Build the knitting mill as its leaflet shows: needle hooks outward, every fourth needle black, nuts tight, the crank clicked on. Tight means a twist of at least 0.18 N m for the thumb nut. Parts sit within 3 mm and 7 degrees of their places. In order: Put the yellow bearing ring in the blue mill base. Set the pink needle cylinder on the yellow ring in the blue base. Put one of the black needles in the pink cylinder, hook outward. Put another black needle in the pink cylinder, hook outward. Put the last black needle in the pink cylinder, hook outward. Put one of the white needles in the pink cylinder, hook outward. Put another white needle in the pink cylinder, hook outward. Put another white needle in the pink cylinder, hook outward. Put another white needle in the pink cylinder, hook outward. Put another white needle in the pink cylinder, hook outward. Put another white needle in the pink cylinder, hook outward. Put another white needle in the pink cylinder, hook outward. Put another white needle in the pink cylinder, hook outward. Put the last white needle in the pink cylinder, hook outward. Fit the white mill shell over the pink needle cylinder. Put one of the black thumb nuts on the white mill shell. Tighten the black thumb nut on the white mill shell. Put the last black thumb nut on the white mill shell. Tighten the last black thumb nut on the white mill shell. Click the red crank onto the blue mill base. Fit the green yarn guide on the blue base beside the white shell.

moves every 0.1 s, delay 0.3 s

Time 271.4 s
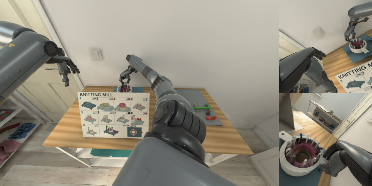C542 R470627421498600492400497498019t516527623i525563625m506563624r486543557e532577348 L418564351500600500514500401096t517513622i529394623m506393625r482393621e417546241 E442542

R500504499
R500505499
R500505500
R500505500
R500503499
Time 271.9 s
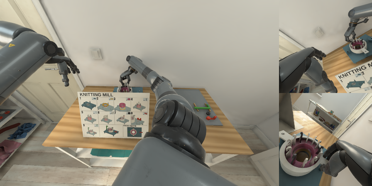C542 R470629421498600492400497498019t516527623i525563625m506563624r486543557e532578348 L418564351500600500514500401096t517513622i529394623m506393625r482393621e417546241 E442542

R500501499
hold
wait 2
R500501499500500500500t506536485i498478491m500485494
Rt502513497i499492498m500495499
R500500500t500499500i500501500m500501500
